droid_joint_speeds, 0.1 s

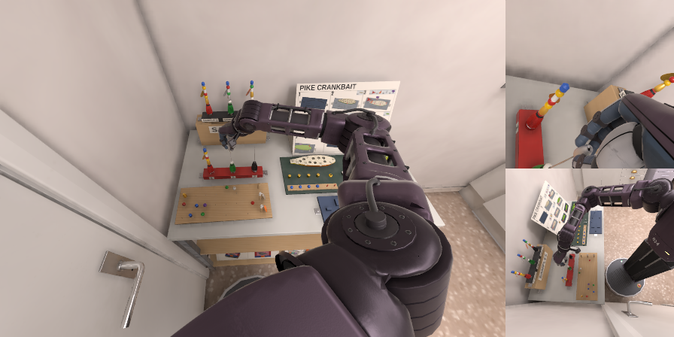R joints 56 59 -67 103 54 -54 32, 534 -227 177, 0 0 -100, 96 27 0, 6, tips 13 29 105, 21 47 105, 5 48 105, -8 34 52, -18 34 47. Torso joints 808. Base. Head -34 54. Camera 112 -44 669, 49 -33 -81, -56 -83 0

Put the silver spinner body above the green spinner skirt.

[-0.13, -0.05, -0.03, -0.12, -0.10, 0.16, -0.01, 1.00, 0.000, 0.000, 0.000, 0.000, 0.000, 0.000, 0.000, 0.000, 0.000, 0.000, 0.000, 0.000, 0.000, 0.000, 0.000, 0.000, 0.000, 0.000, 0.00, 0.00, 0.00]
